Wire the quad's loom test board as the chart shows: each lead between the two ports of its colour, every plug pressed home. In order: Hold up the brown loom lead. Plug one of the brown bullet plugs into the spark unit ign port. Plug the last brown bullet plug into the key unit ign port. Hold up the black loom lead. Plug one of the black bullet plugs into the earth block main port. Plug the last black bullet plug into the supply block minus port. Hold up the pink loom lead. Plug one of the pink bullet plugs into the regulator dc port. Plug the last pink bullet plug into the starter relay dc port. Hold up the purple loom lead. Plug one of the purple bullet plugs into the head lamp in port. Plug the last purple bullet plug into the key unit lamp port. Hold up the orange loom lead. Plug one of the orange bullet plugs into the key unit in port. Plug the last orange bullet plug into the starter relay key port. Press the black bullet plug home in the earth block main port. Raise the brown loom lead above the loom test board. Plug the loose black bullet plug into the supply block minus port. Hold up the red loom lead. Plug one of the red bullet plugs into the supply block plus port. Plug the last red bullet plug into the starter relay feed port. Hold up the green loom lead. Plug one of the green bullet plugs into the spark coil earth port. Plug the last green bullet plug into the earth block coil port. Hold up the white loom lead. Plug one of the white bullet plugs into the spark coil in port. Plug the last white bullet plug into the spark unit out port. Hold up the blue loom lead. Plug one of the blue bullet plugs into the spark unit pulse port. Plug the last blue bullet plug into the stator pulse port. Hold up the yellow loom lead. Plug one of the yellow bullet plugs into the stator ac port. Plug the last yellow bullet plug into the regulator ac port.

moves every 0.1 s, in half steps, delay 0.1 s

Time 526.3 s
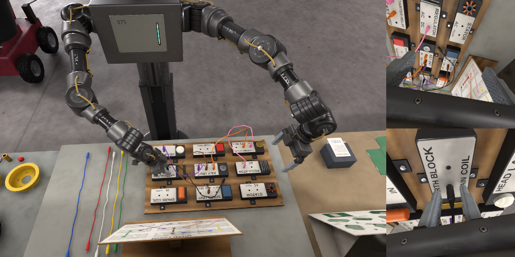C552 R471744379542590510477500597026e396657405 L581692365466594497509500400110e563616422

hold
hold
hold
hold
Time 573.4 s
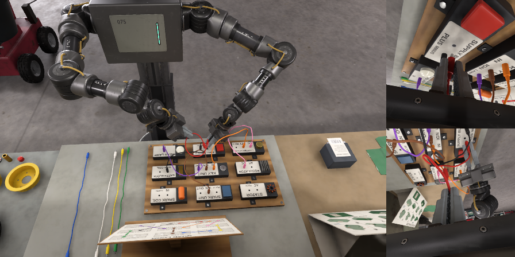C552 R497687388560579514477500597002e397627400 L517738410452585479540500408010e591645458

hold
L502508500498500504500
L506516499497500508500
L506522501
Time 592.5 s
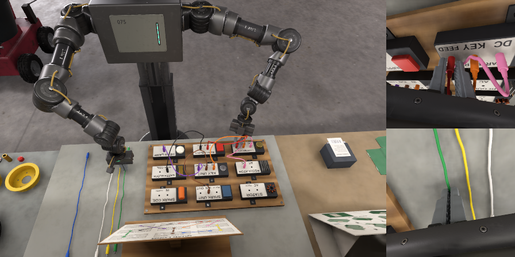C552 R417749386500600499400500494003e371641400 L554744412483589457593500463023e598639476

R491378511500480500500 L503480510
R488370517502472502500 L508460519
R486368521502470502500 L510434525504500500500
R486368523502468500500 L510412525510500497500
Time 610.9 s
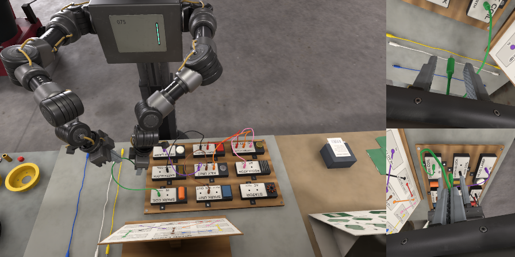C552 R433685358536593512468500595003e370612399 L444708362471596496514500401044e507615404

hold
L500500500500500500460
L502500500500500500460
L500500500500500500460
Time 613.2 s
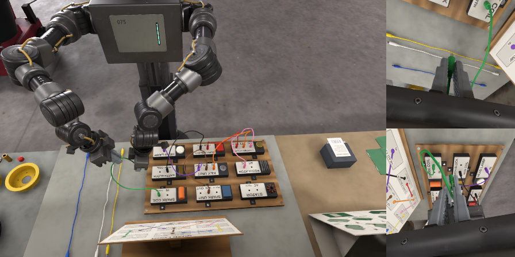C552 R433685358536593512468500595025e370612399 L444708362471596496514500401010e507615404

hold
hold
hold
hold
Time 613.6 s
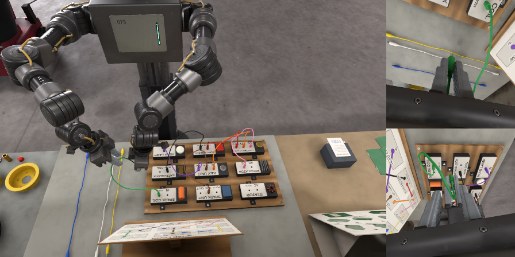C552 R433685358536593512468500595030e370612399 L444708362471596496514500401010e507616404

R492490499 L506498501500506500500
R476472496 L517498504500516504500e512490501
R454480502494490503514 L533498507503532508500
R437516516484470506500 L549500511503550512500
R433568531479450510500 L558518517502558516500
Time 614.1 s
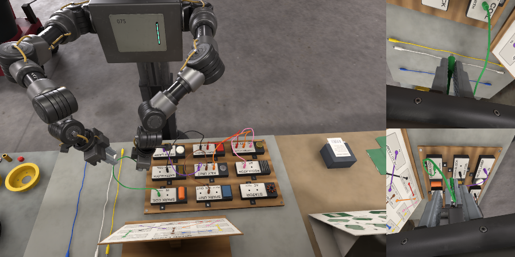C552 R427682358534593511463502593030e363609400 L449708363468595502498502400010e512614404

R439606538477438512500 L558548519502558520500
R452628543477432514500 L544580524502542516500
R454636545477430514500e482546502 L525600528501522508500e516580500
R454634545479428516500 L508600537e513574505
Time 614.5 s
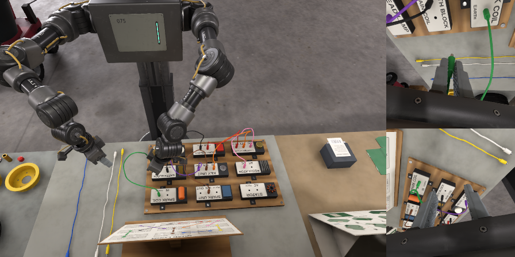C552 R415704366521597508426511567044e356618400 L459719367460590516464500407010e518625404

R452634547481428516500 L501586550
R456626546485432515500 L501562548
R458622544488434517500 L502548542
R465600534491446515500 L501528526
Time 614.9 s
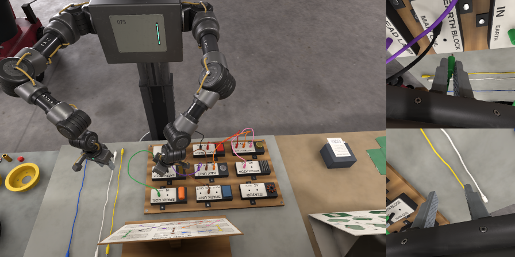C552 R405731376507600503403506522044e358629400 L460736376460590516463500407010e521635405

R474572525495460511500e504548504
R485542513497478506500e495536507 L500502502
R493518507498490502500
hold
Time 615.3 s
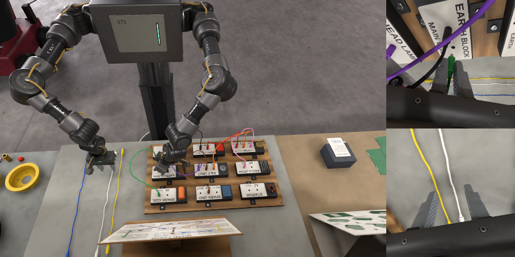C552 R401745380500600500400500496044e358637401 L460738379460590516463500407010e522636406

hold
hold
hold
hold
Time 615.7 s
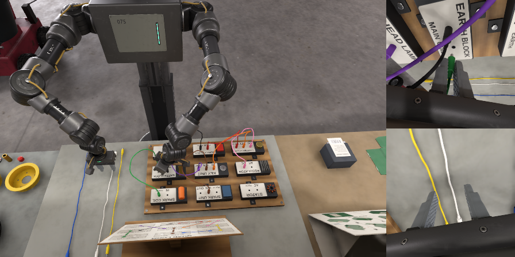C552 R401745380500600500400500496044e358637401 L460738379460590516463500407010e522636406

R500520498500502500480
R503542494
R503554494
R504552496498500500500
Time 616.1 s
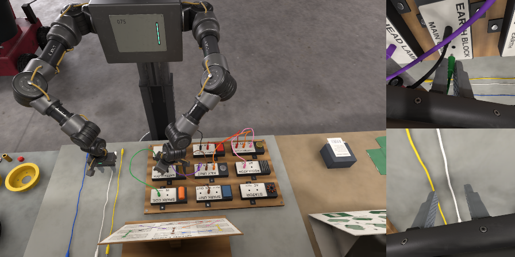C552 R401750379500600500400500497035e361642401 L460738379460590516463500407010e522636406

R502542498 L502512498
R500528500498500500476 L502524498
R498514500 L500528500
L500526500498498500500
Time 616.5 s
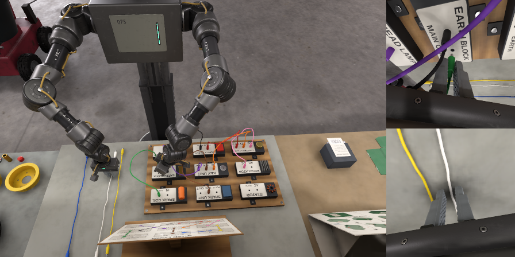C552 R401758379500600500400500497004e363647402 L460742379460590516463501407010e521639406

L500524500
L500526500
L500524500
hold
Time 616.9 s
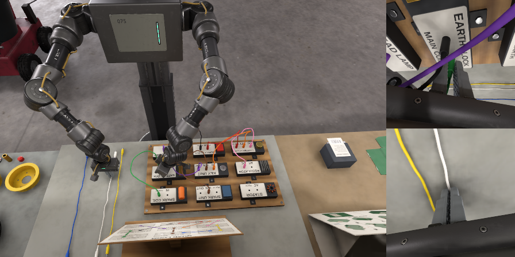C552 R401758379500600499400500497002e363647402 L460745379460590515464499407010e520641406

hold
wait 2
L500504500
L500496500
L500494500
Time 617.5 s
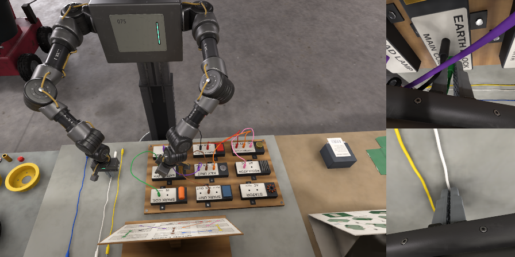C552 R401758379500600500400500497002e362647402 L460745379460590515464499407010e521641406

hold
hold
hold
R500478500 L500496500500502502513
R500450498 L500498500
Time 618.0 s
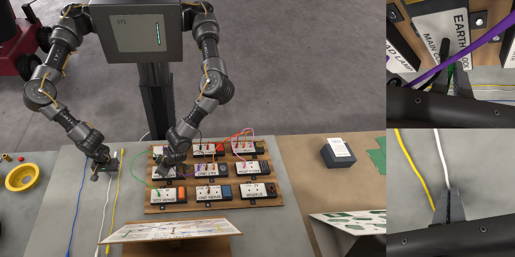C552 R401757379500600500400500497002e362646402 L460745379460590515463500407010e521641406

R500414498500494500500 L500500500500500500500
R500390502502488500500 L502496500
R500372502502482500500 L510480497
R500366502502476500500 L520456494
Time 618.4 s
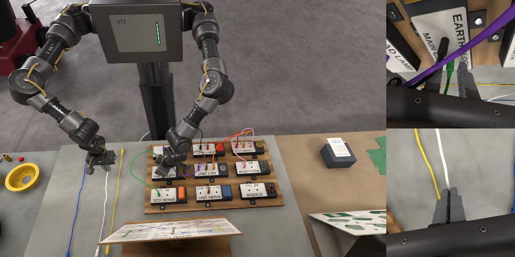C552 R401736379500600499401500489002e356631400 L461743378460590515463500407023e521640406

R500362502502472500500 L525428492
R500362502500470500500 L525406492
R500362502500470500500 L523382492
R498364502502470502500 L518366494
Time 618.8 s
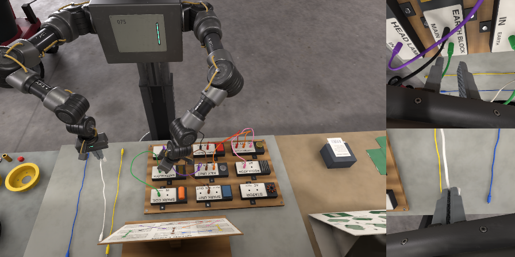C552 R401708379501600499405500469002e351611402 L466725376460590515463499407023e529626406

R498372502502472502500e496406520 L510358499502494498500e533398513
R500386502502476500500e498416522 L499362508502484496500e530402519
R500412500502484500500 L474390527501462492500e526426518
R500436500500492500500 L448422547501438490500e513452513
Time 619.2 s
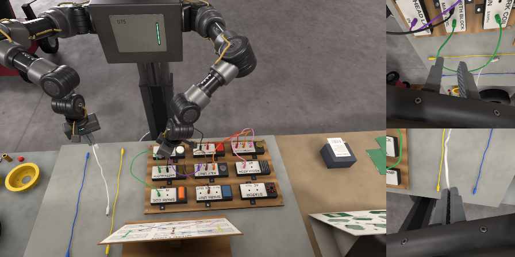C552 R401684379500600500411500454002e350594407 L465698378461592510476500403023e536607409

R498452500 L430462561501424490500e490478501
R498456500 L424486562499420492500e465490491
R501452508e506454518 L422498562498420498500e440498486
R506450520e506446522 L422502564496420502500e418498482
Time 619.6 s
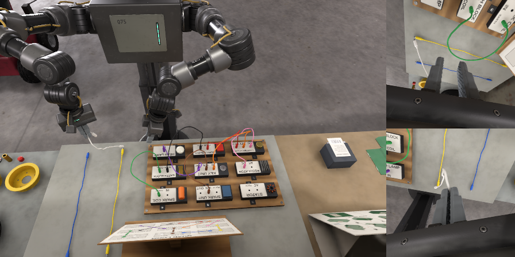C552 R401675380500600500412500453002e350586410 L450693390467594488531499405023e530604408

R514464541e502460518 L422518568497422508500e394508480
R520482560 L424542568495428511500e370524482
R523492568 L437582554497450508500e380560485
R521494568 L452616539498472504540e411596491
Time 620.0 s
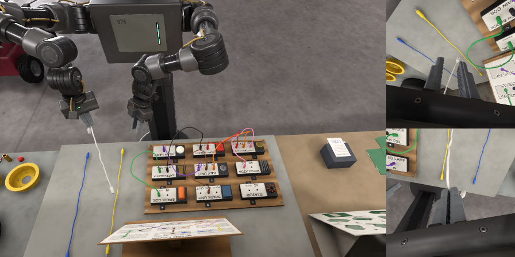C552 R405669391500600499412499453002e350580413 L435701403471591470571499430023e506609405

R523496568 L467636529500488502540e439620496
R526498566 L476638524500496502540e460620502
R526506566 L482634522498500502535
R522520562 L482620520e494630519
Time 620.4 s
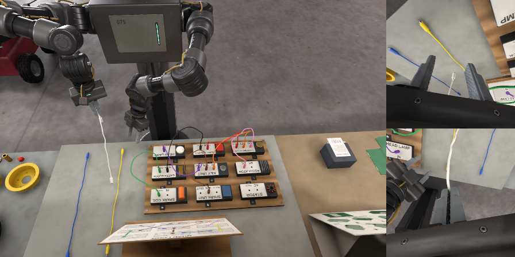C552 R409669404500600499412500453002e352578413 L429729409472591468575500434063e496634405

R514544545 L485592515e502606520
R506560522 L491564509
R501552506 L498532502
R500530500 L500512500
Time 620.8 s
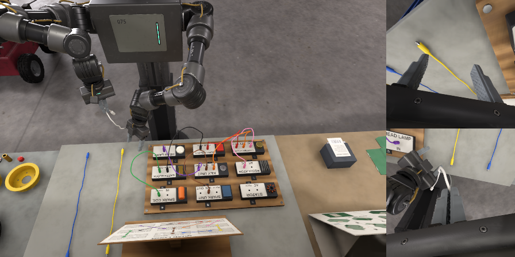C552 R411679410500600500412500453002e355585409 L426743411472590468575500434070e496649408

R500498500
R500478502 L500500502
R500472502
R500480502
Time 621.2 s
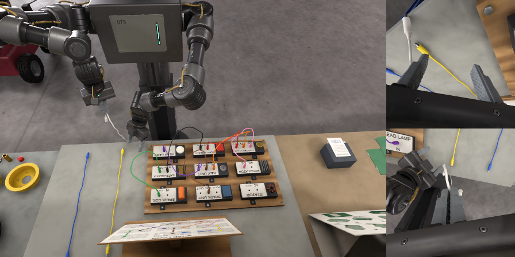C552 R411677410500600500412500453002e354583410 L427743411472590468575500434070e496649408

R500484498
R500486498
hold
R500496502
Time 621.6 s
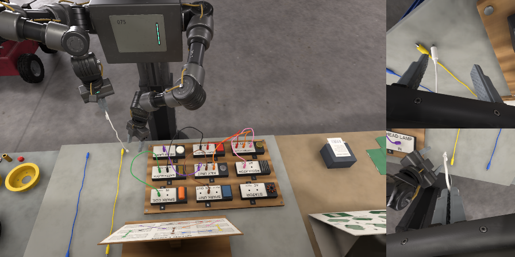C552 R411674410500600500412500453002e354581411 L426743411472590468575500434070e496649408

hold
hold
hold
hold
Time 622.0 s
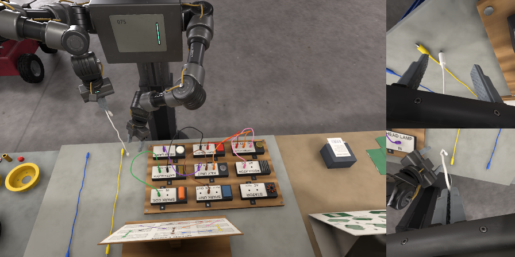C552 R411674410500600500412500453002e354581411 L426743411472590468575500434070e496649408

hold
hold
hold
hold
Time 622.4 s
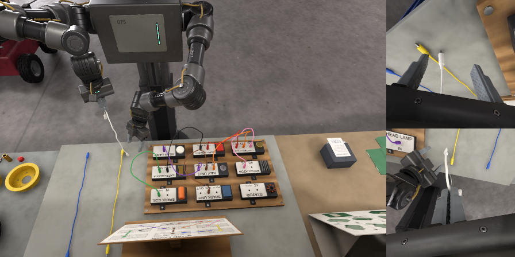C552 R411674410500600500412500453002e354581411 L427743411472590468575500434070e496649408

hold
hold
hold
hold
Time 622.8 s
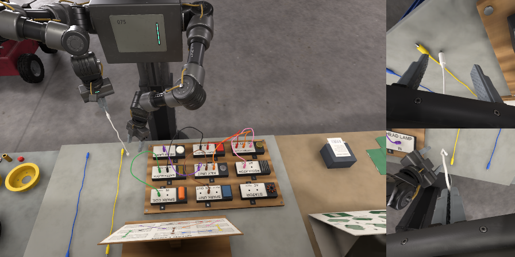C552 R411674410500600500412500453002e354581411 L427743411472590468575500434070e496649408

hold
hold
hold
hold
